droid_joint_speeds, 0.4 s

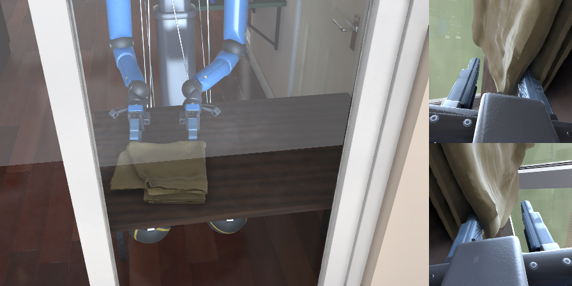R joints -9 -22 110 -38 -25 -48, 497 -207 70, 92 -12 -37, 37 -5 93, 55. L joints -40 -6 97 -53 -39 -30, 524 -14 70, 92 -12 -38, -37 4 -93, 55. Torso joints 670. Base. Camera 1903 -175 1037, -81 14 -58, 17 99 0

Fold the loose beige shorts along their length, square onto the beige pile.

[-0.06, -0.13, 0.10, -0.13, -0.02, 0.15, 0.42, -0.09, -0.11, 0.11, -0.05, -0.08, 0.07, 0.42, 0.000, 0.000, 0.000, 0.000]
